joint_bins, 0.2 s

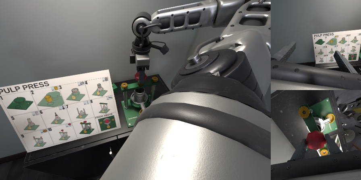R joints 44 106 -51 128 -85 79 168, 276 -408 232, 0 0 -100, -62 78 0, 53. L joints 38 53 -10 138 -110 70 0, 425 150 424, 69 -61 -39, -72 -63 -30, 110. Torso joints 485. Base. Head -57 47. Camera 83 -67 558, 37 -57 -73, -84 -54 0

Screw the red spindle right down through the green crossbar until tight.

128 127 129 127 128 130 129 150 128 128 128 128 128 128 128 255 128 128 128 128 128 128
